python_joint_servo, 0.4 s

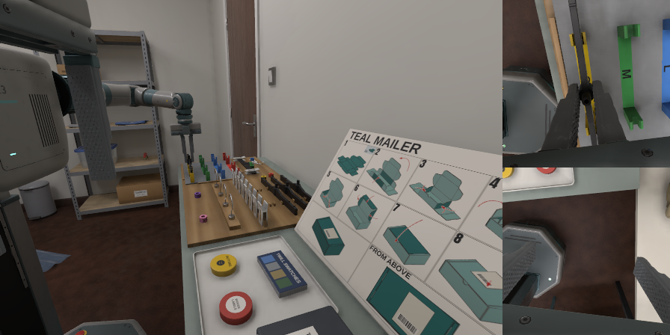R joints -17 128 20 120 122 -72 37, 456 -392 277, 0 0 -100, 0 -100 0, 128. L joints 89 92 -95 129 -94 85 -39, 379 491 77, 0 0 -100, 97 24 0, 17. Torso joints 706. Base. Camera 612 -589 352, 5 96 -29, 100 -6 -3
right.servo_j([-0.293, 2.241, 0.346, 2.097, 2.134, -1.251, 0.651])
right.gripper.move(0.128)
left.servo_j([1.550, 1.601, -1.661, 2.250, -1.642, 1.476, -0.675])
left.gripper.move(0.017)
torso.move(0.706)
base.move(0.000, 0.000, 0.000)

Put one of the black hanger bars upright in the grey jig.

left.servo_j([1.548, 1.603, -1.663, 2.247, -1.643, 1.474, -0.679])
left.gripper.move(0.030)
